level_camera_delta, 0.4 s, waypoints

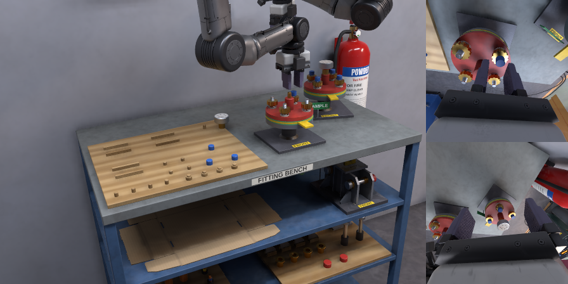R 240 317 1628, 7 99 14, 61 -16 78, 94. L 229 434 1353, 0 100 1, 93 -1 37, 30. Base. Camera 609, -2 42 91, 100 6 0

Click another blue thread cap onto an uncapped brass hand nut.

R500500500 L446482448500500500500 B500500500
